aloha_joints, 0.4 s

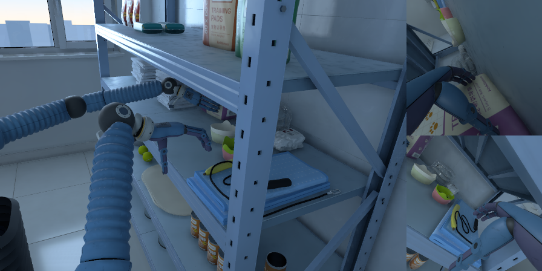R joints 95 55 -45 124 -134 93 -126, 739 -296 128, 45 -3 -89, 89 -6 45, 116, tips 15 -28 138, 23 111 142, 6 111 142, -11 112 137. L joints 108 38 -76 61 106 -35 -98, 1147 310 58, 91 7 -41, -8 100 0, 116, tips 15 28 138, 23 -111 143, 6 -111 142, -11 -112 137. Torso joints 139. Camera 430 -984 532, 43 81 -40, 89 -45 4
[1.880, 0.659, -1.330, 1.056, 1.845, -0.607, -1.702, 1.00, 0.015, 0.028, 0.138, 0.023, -0.111, 0.143, 0.006, -0.111, 0.142, -0.011, -0.112, 0.137, 1.663, 0.959, -0.779, 2.157, -2.342, 1.618, -2.200, 1.00, 0.015, -0.028, 0.138, 0.023, 0.111, 0.142, 0.006, 0.111, 0.142, -0.011, 0.112, 0.137, 0.139]

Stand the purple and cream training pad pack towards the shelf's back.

[1.899, 0.711, -1.375, 1.157, 1.811, -0.577, -1.618, 1.00, 0.015, 0.028, 0.139, 0.023, -0.111, 0.143, 0.006, -0.111, 0.142, -0.011, -0.111, 0.137, 1.664, 0.959, -0.778, 2.157, -2.342, 1.619, -2.201, 1.00, 0.015, -0.027, 0.139, 0.023, 0.111, 0.142, 0.006, 0.111, 0.142, -0.011, 0.111, 0.137, 0.138]
